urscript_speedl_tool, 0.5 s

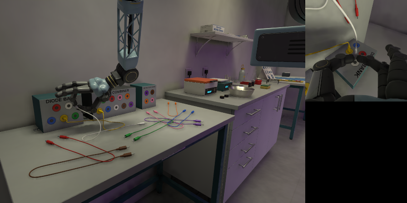R -339 217 784, -81 54 -21, -42 -80 -43, 4, tips 0 -16 159, 30 93 177, 0 11 161, -30 94 177. Camera 330, 0 24 97, 100 -2 0

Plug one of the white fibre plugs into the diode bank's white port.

speedl(in_tool([-0.039, 0.000, 0.037, -0.01, -0.04, -0.02]), a=5)
rq_move(255)
set_thumb([0.000, 0.000, 0.000])
set_index([0.000, 0.000, 0.000])
set_middle([0.000, 0.000, 0.000])
set_ring([0.000, 0.000, 0.000])
